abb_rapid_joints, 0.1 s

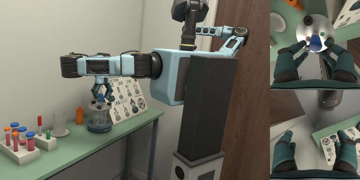R joints -2 125 24 116 -50 91 124, 366 -301 411, 0 0 -100, 0 100 0, 112, tips 19 -66 131, 19 66 131, -19 66 131, -19 -66 131. L joints 79 63 -80 116 -94 92 -33, 428 246 206, 0 0 -100, 9 -100 0, 45, tips 19 31 131, 19 -30 131, -19 -27 131, -19 27 131. Torso joints 774. Base. Camera -626 680 546, 82 -51 -24, -51 -86 8
T_ROB_R: MoveAbsJ [-1.7,124.8,23.6,115.8,-49.8,91.3,124.4], vmax, fine, tool0;
T_ROB_R: g_MoveTo 111.7;
T_ROB_R: Set_thumb [18.6,-65.8,131.2];
T_ROB_R: Set_index [18.6,65.7,131.2];
T_ROB_R: Set_middle [-18.6,65.7,131.2];
T_ROB_R: Set_ring [-18.6,-65.7,131.2];
T_ROB_L: MoveAbsJ [78.9,63.4,-80.2,115.8,-94.4,91.9,-33.1], vmax, fine, tool0;
T_ROB_L: g_MoveTo 44.5;
T_ROB_L: Set_thumb [18.6,31.1,131.0];
T_ROB_L: Set_index [18.6,-29.6,131.1];
T_ROB_L: Set_middle [-18.6,-27.4,131.2];
T_ROB_L: Set_ring [-18.6,27.2,131.1];
Set_torso [773.5];
Set_base [0.0,0.0,0.0];

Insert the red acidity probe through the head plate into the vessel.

T_ROB_L: g_MoveTo 39.9;
T_ROB_L: Set_thumb [18.7,28.6,131.4];
T_ROB_L: Set_index [18.6,-28.0,131.5];
T_ROB_L: Set_middle [-18.6,-27.6,131.2];
T_ROB_L: Set_ring [-18.6,27.5,131.2];
Set_base [-0.1,0.1,0.0];
